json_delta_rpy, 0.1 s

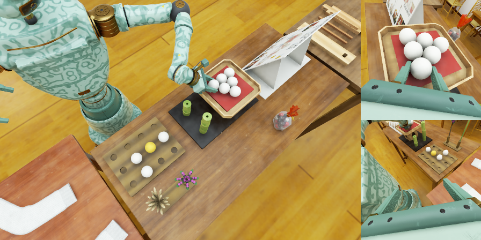R 311 -180 329, 20 71 -68, 97 -25 2, 110. L 449 575 138, 21 74 -64, 97 -26 1, 49. Base. Camera 847 219 945, -35 16 -92, 43 90 0

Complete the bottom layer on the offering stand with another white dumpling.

{"left": {"position": {"x": 0.3, "y": 0.4, "z": -0.8}, "grip": 0.42}}
